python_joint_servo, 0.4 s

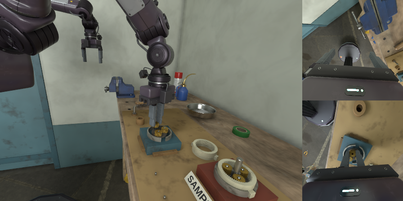R joints 30 138 -64 120 -51 24 30, 195 -561 85, 0 0 -100, 87 -49 0, 19. L joints 131 -4 -117 70 -78 48 159, 511 -34 240, 0 0 -100, 0 -100 0, 110. Torso joints 715. Base. Camera -196 -670 291, 90 30 -31, 33 -94 6
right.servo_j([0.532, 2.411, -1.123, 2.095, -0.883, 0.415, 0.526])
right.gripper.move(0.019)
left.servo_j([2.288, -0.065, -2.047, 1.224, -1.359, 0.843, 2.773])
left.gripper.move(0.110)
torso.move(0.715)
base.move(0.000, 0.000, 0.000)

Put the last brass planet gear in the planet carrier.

right.servo_j([0.530, 2.390, -1.145, 2.093, -0.865, 0.388, 0.529])
right.gripper.move(0.000)
